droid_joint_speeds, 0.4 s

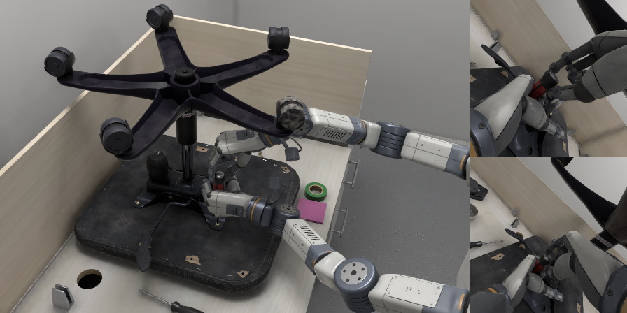R joints 73 29 -53 76 54 -56 15, 648 -88 225, 33 15 -93, 85 37 37, 5, tips 7 33 123, 23 62 126, 7 45 69, -10 42 62, -21 41 56. L joints 66 -12 -83 35 141 41 20, 690 -132 177, 70 -72 0, -72 -70 0, 33, tips 15 12 123, 20 -36 71, 5 -36 70, -9 -32 70, -19 -32 66. Torso joints 482. Camera 344 779 1033, 23 -74 -63, -95 -32 3

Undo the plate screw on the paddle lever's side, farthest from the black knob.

[0.00, 0.00, 0.00, 0.00, 0.00, 0.00, 0.00, 0.99, -0.021, -0.026, 0.005, 0.020, 0.024, 0.005, 0.000, 0.000, 0.000, 0.000, 0.000, 0.000, 0.000, 0.000, 0.000, 0.00, 0.00, 0.00, 0.00, 0.00, 0.00, 0.00, 0.65, 0.000, 0.000, 0.000, 0.000, 0.000, 0.000, 0.000, 0.000, 0.000, 0.000, 0.000, 0.000, 0.000, 0.000, 0.000, 0.000]
